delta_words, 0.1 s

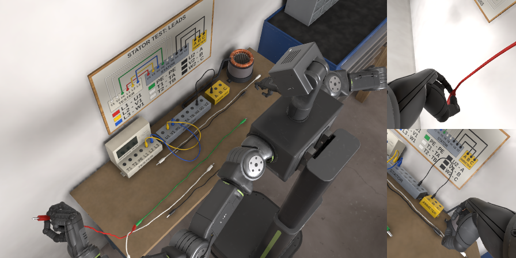R 315 1406 1078, -33 92 21, -74 -39 55, 10, tips 14 23 90, 15 55 92, 5 36 62, -8 34 55, -18 33 50. L -330 831 283, -96 -12 27, -29 50 -82, 2, tips 15 -29 90, 15 -48 92, 5 -38 52, -8 -36 47, -18 -35 42. Base. Camera 2383, 0 85 53, 100 -1 0

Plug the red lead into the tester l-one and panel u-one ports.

R left 42 down 30 near 28 tipnear 8 ccw 5 tipright 3 close 1t500500500i500500499m500500500r500500500l500500500 L right 0 close 2t502487493i502511493m500500500r500500500l500500500 B500500500
